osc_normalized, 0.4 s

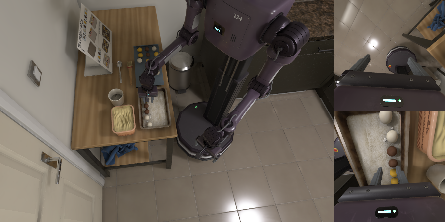R 417 -224 871, 3 -3 -100, 80 -60 4, 39. L 423 240 926, 0 0 -100, 0 -100 0, 110. Base. Camera 824 370 2014, -34 -35 -87, -73 68 1

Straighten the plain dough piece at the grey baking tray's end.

[0.351, 0.437, 0.042, 0.030, 0.040, 0.010, 0.30, 0.001, 0.002, -0.001, 0.000, 0.000, 0.000, -1.00, 0.000, 0.000, 0.000]
